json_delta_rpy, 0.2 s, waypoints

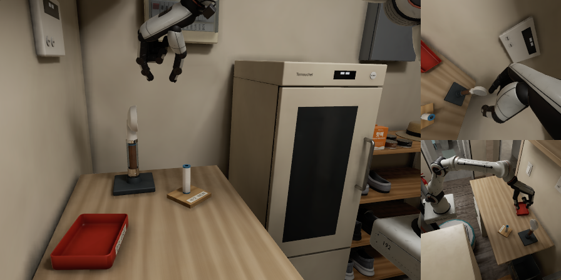R 669 -429 373, -4 -41 -91, 98 -17 3, 24, tips 21 35 176, 22 98 178, 9 62 105, -14 57 94, -30 55 85. Base. Camera 716 379 419, -22 -93 -28, -97 23 3

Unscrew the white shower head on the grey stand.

{"arm": {"position": {"x": 17.8, "y": -12.0, "z": -30.6}, "rotation": {"roll": 1.0, "pitch": 1.2, "yaw": 9.0}, "thumb": {"thumb_x": -0.1, "thumb_y": -0.1, "thumb_z": 0.0}, "index": {"index_x": -0.7, "index_y": -0.1, "index_z": 0.0}, "middle": {"middle_x": -0.1, "middle_y": 0.0, "middle_z": 0.6}, "ring": {"ring_x": -0.1, "ring_y": 0.1, "ring_z": 0.6}, "little": {"little_x": 0.3, "little_y": -0.1, "little_z": 0.6}}}
